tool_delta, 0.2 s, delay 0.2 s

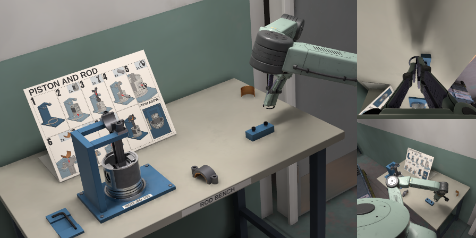R 200 857 1680, -32 94 -11, 55 9 -83, 2. Base. Camera 1711, -5 47 88, 99 11 0

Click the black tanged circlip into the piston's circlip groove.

R428501510506477435498 B500500500
